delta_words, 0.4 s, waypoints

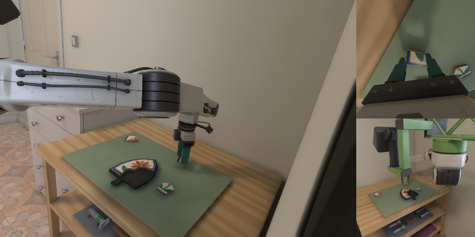R 74 416 722, 1 100 1, 21 0 -98, 52. Base. Camera 1270, 5 33 94, 99 -14 0

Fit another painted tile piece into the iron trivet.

R left 40 up 11 near 39 ccw 40 close 5 B500500500
